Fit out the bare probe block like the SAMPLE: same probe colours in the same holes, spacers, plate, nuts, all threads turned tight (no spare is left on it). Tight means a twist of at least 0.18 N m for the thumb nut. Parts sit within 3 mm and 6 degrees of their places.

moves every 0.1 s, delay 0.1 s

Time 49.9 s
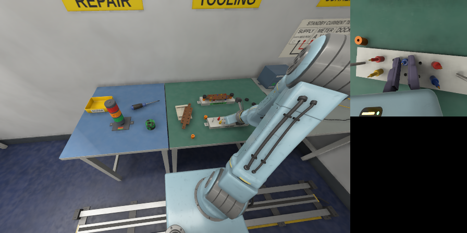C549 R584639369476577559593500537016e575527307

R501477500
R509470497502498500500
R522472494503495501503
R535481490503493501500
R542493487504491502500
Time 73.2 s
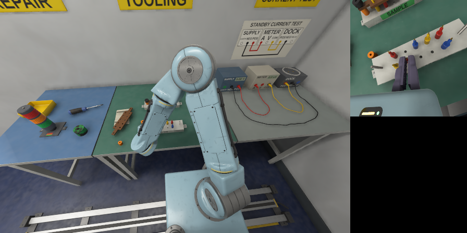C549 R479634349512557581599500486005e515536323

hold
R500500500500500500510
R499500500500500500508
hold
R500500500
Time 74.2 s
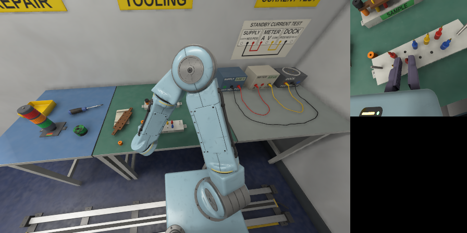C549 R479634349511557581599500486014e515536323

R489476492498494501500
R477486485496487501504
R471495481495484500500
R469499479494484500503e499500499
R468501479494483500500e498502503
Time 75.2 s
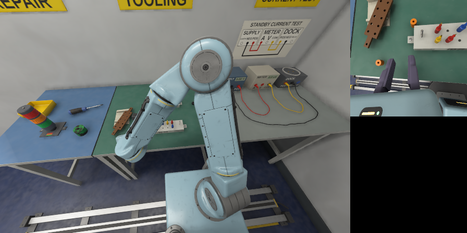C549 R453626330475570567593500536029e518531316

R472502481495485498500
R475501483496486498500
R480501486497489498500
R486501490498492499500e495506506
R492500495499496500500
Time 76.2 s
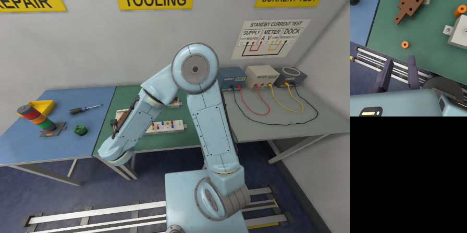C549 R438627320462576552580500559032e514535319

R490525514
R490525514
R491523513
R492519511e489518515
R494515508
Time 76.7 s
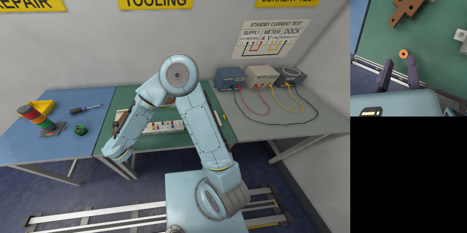C549 R433639326462576552580500559032e505544327

R496513506500500500482
R497506502
R497502500
hold
hold
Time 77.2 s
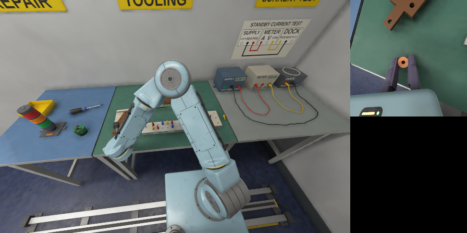C549 R431644329462576552580500559019e502548330

hold
hold
R500500500499500500490
hold
hold
R500500500
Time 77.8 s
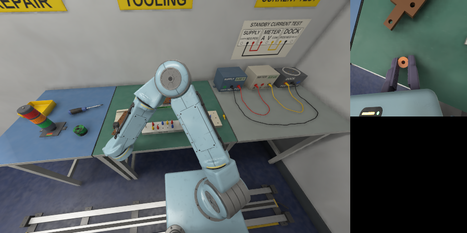C549 R431644329462577551581500559018e502549330

R500492500
R500479500
R503466501
R508459505500501500500e527474485
R517463512500504500500e531476487
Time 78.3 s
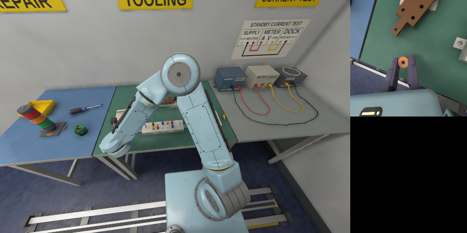C549 R432634329462577551581500559018e507543327

R529476522500507500500e533481491
R538490528500509499500e533486494
R542497530500510499500e530489496
R542499530501510500500e529491497
R540500529501509500500
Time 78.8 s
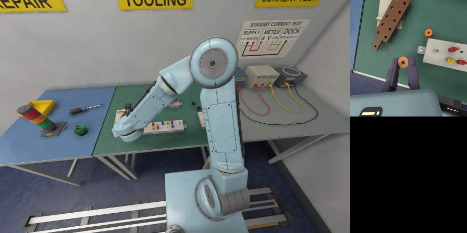C549 R449624343470577557588500547018e525533323

R533504524500507500500
R522510516500505500500
R511511509500503500500
R504506503
hold
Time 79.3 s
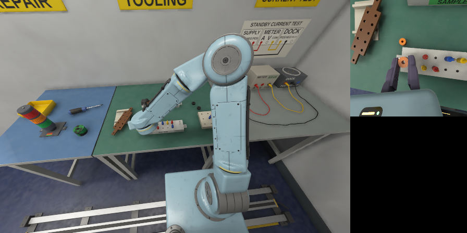C549 R462628352476577559593500538018e533532324

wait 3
R500501500
R500503500
R500505500
R500506500
R500506500
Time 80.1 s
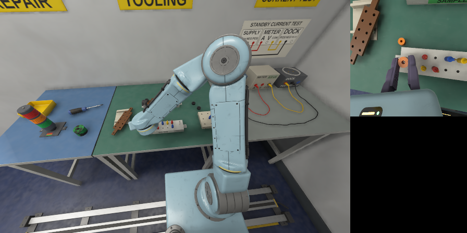C549 R462629352476577560593500538018e533532324

R499506500
R500506500
R500505500
R500505500
R500506500
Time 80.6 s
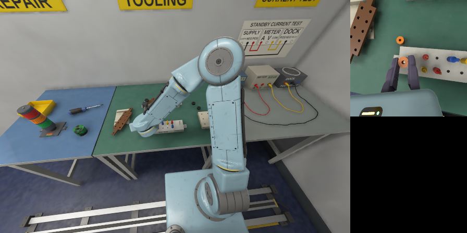C549 R462632352476577559593500538018e531534327

R500506500
R500506500
R500506500
R500505500
R500505500
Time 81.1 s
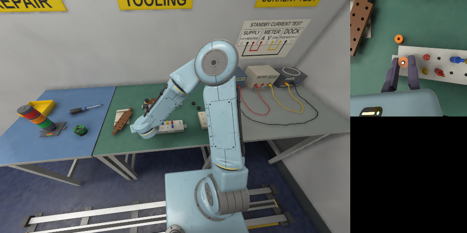C549 R462635352476577559593500538018e529536329

R500506500
R500506500
R500505500e499505507
R500503500
hold
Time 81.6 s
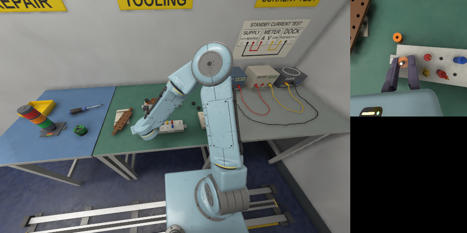C549 R462638352476577559593500538018e528539332

hold
hold
R500500500500500500510
R500500500500500500507
hold
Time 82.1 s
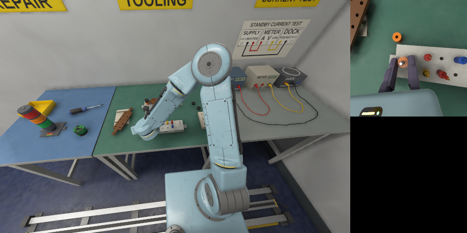C549 R462639352476577559593500538027e528539332

hold
R501500501
R502499501
R502490501
R501477500
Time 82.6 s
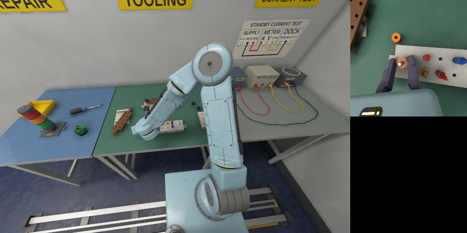C549 R463638352476577559593500538025e529539332

R499471502497500498500e516485482
R496474506490501495500e517492491
R494484510485501494504
R492494510483500494500
R493501510483500494506
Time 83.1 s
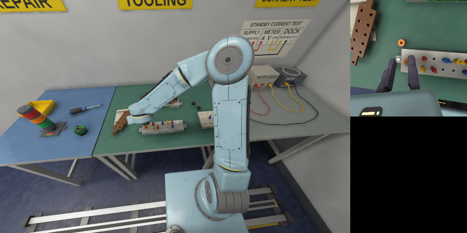C549 R461626355482586547593499537028e536534327

R493504509484500494500
R494503507486500495500
R495503506489500496500
R498502504493500497500
hold
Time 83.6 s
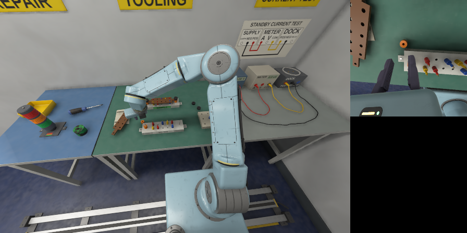C549 R458628359491597524593500537032e535542337

hold
hold
hold
R498513503
R496526507
R495530508
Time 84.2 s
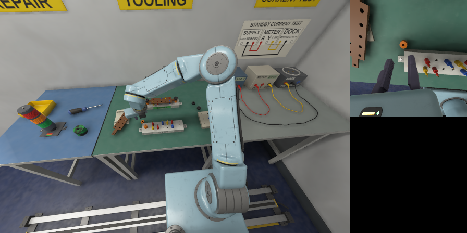C549 R457630360491597523593500537032e534544339

R497527507e493517515
R497523506
R498518504500500501483
R498509501
R499503500500500500500
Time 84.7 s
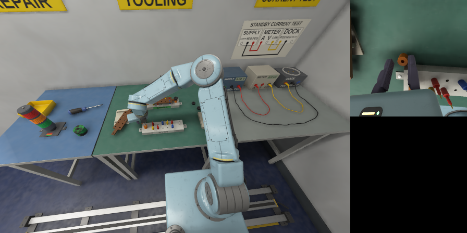C549 R455644363491597523593500537031e530552346

hold
R499500500
hold
R500500500
R500500500500500500490
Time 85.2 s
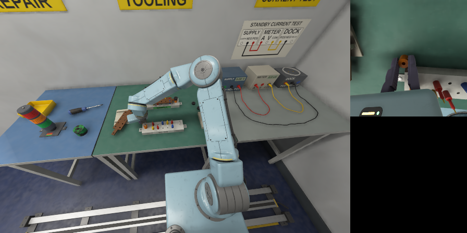C549 R455644363491597523593500537019e529552346

hold
R500500500
hold
hold
R500487500
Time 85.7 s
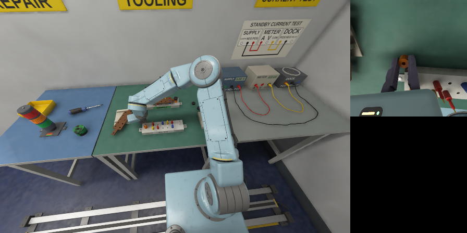C549 R455644363491597523593500537018e529552346

R501473500
R504462499500501500500
R510460498500503500500
R525468496500506500500e525479482
R539481495500510500500
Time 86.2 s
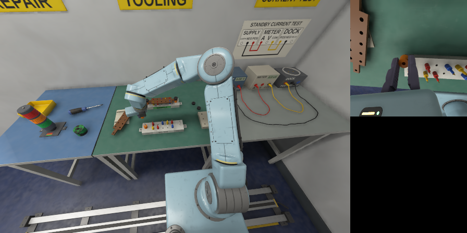C549 R458628363491597523594500534018e534544340

R547492495500512500500
R547498493500512500500
R548501493499513499500
R549500493499513499500e528485477
R548500493500513500500e528487476
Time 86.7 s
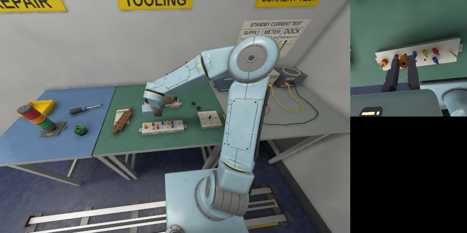C549 R484625360497597524599500512018e550534328

R549501494500513500500
R547500494500512500500
R543501494500511500500
R532506495500508499500
R518511497500505499500
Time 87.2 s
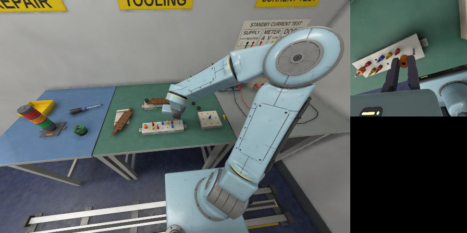C549 R509625357502597524599501489018e564527314

R508508499
R503503500
hold
hold
hold
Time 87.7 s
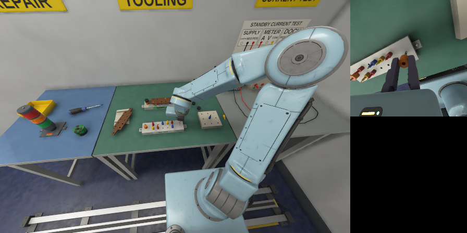C549 R512628356503597524599500486018e565527312

R499500500
R499502500
R499504500
R500505499
R500505499
R500506500
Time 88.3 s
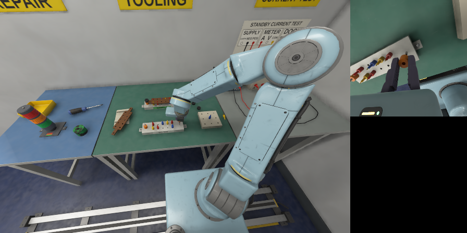C549 R512630356504597524599500487018e564527314

R500506501
R500506500
R500505500
R500505500
R500506500
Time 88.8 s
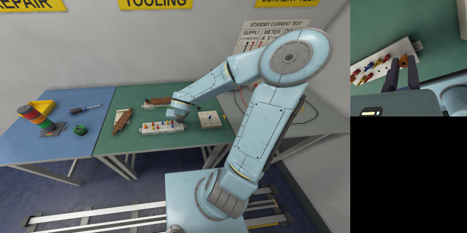C549 R512633356503597524599500486018e563528316

R500506500
R500505500
R500505500
R500506500
R500506500
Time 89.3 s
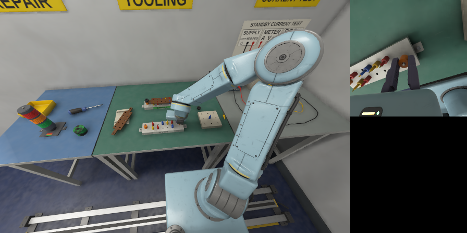C549 R512636356503597524599500487018e563529318

R500506500
R500506500
R500504500
R500502500
hold
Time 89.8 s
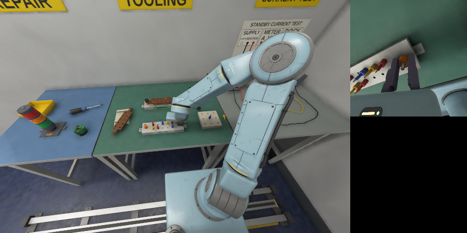C549 R512639356504597524599500486018e562530321

hold
R500500500500500500510
R500500500500500500507
hold
hold
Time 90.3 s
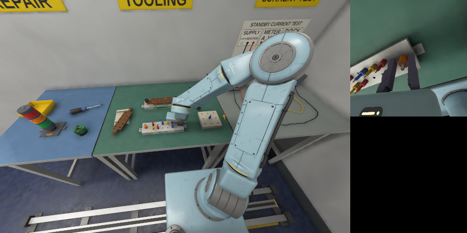C549 R512639356503597524599500486028e562530321

hold
R501499500
R502492500
R502480500e507492484
R494472500501501500503
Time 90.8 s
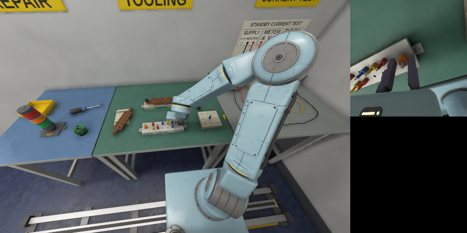C549 R512636356503597524599500487025e562530319

R478472499503501500500
R464479499504501499506
R456490499505501499500
R453498499506502499506
R451501498506502499500e463509520
